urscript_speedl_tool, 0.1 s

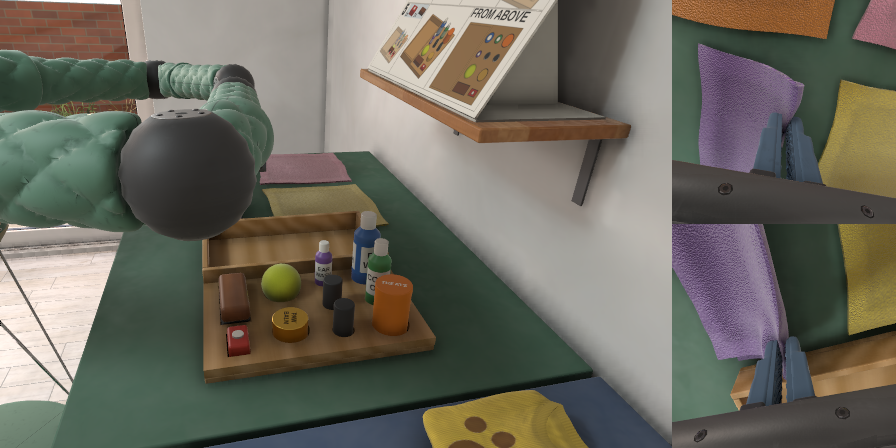R -185 393 889, 0 100 -1, 98 1 20, 6. L -219 393 1065, 0 100 0, 98 0 20, 7. Base. Camera 460, 2 44 90, 100 -4 0

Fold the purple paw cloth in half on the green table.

speedl(in_tool([0.005, 0.048, 0.059, 0.00, 0.00, 0.00]), a=5) # right
rq_move(239) # right
speedl(in_tool([0.003, 0.054, 0.061, 0.00, 0.00, 0.00]), a=5) # left
rq_move(237) # left
set_base([0.000, 0.000, 0.00])
